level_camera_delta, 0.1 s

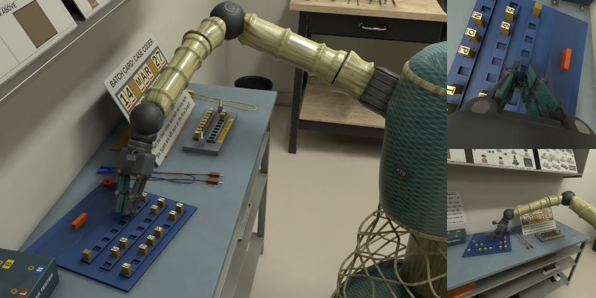R -244 889 1158, -23 85 -48, -91 -1 42, 15. Base. Camera 939, 0 52 85, 100 -1 0

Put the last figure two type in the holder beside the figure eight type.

R500482501500500500493 B500500500
